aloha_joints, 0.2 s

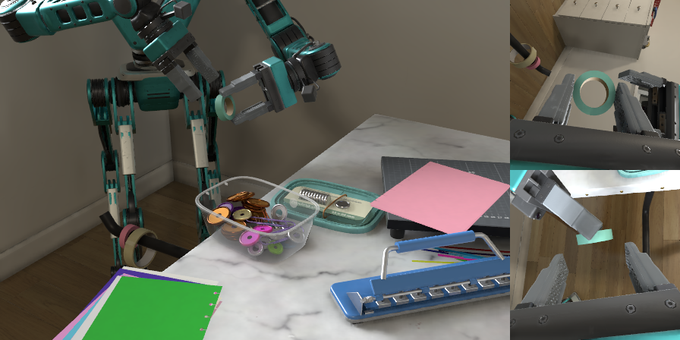R joints 73 14 -67 75 -101 66 -1, 562 68 901, 21 59 -78, 84 -52 -16, 74. L joints 44 20 -16 61 -85 82 11, 586 122 861, 15 -93 -33, -3 -34 94, 52. Torso joints 112. Camera 1710 -60 1271, -88 18 -44, 20 98 -1
[0.769, 0.356, -0.282, 1.073, -1.488, 1.431, 0.186, 0.55, 1.281, 0.241, -1.165, 1.311, -1.766, 1.153, -0.014, 0.79, 0.112]

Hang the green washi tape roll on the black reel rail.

[0.769, 0.356, -0.283, 1.074, -1.489, 1.430, 0.187, 0.45, 1.279, 0.230, -1.169, 1.294, -1.769, 1.147, -0.020, 0.79, 0.112]
